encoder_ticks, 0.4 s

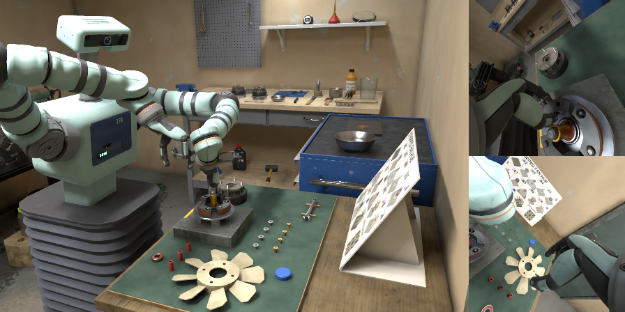R joints 147 76 -120 132 -114 70 -115, 428 -167 275, 0 0 -100, 100 0 0, 31, tips 12 9 104, 13 69 105, 5 37 62. L joints 95 29 -80 93 151 -135 -107, 415 37 100, 8 -17 -98, 46 -87 19, 16, tips 10 -25 104, 19 -53 105, 4 -54 105. Torso joints 246. Base. Camera 885 -912 583, -37 87 -32, 93 37 -4
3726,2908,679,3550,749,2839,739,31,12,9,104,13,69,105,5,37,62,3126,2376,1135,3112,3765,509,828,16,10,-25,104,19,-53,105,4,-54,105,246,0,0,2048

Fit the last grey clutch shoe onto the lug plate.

3727,2908,679,3551,749,2839,739,31,13,9,104,13,68,105,5,37,62,3116,2374,1136,3113,3752,513,828,1,13,-47,95,18,-41,100,4,-42,99,246,0,0,2048
